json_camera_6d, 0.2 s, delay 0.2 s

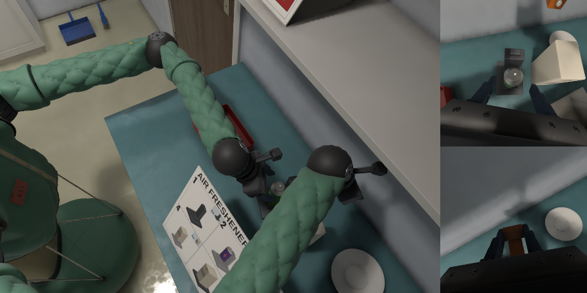R 339 104 789, 55 31 77, 19 86 -47, 37. L 143 111 866, 57 41 71, -3 87 -49, 70. Camera 1761, 0 -49 -87
{"right": {"position": [0.339, 0.104, 0.789], "rotation": [0.810, -0.409, -0.419, 0.189, 0.860, -0.475], "gripper": 0.037}, "left": {"position": [0.143, 0.111, 0.866], "rotation": [0.818, -0.256, -0.515, -0.032, 0.873, -0.486], "gripper": 0.070}}

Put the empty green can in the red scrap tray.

{"right": {"position": [0.340, 0.104, 0.790], "rotation": [0.810, -0.409, -0.419, 0.189, 0.860, -0.475], "gripper": 0.000}, "left": {"position": [0.172, 0.131, 0.900], "rotation": [0.818, -0.248, -0.519, -0.039, 0.876, -0.480], "gripper": 0.070}}
